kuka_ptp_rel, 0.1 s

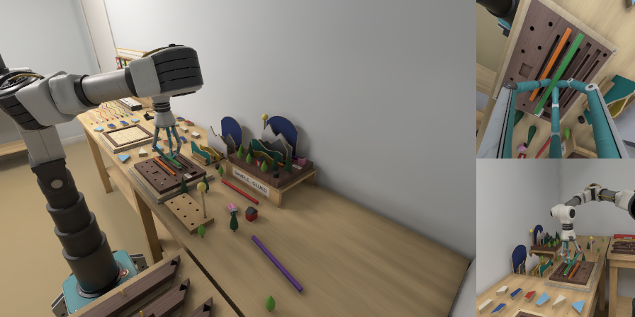R joints 109 47 -115 120 -86 75 -109, 392 -138 75, 0 -2 -100, 100 -2 0, 5, tips 0 -16 199, 5 2 198, -4 2 198. Torso joints 384. Base. Camera 31 -996 554, 56 67 -48, 76 -65 -2

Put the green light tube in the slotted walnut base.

GRIP(5.1)
